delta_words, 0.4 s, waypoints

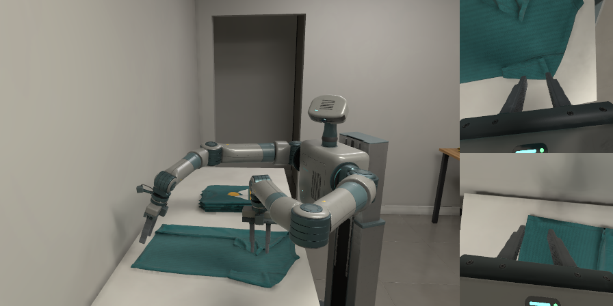R -353 688 1215, -38 93 3, 13 3 99, 53. L 106 687 1113, 0 100 0, 98 0 -17, 44. Base. Camera 819, 0 27 96, 100 1 0

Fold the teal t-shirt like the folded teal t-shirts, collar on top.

R left 20 down 79 near 27 tipaway 1 tipright 1 L right 20 down 77 away 10 ccw 12 B500500500
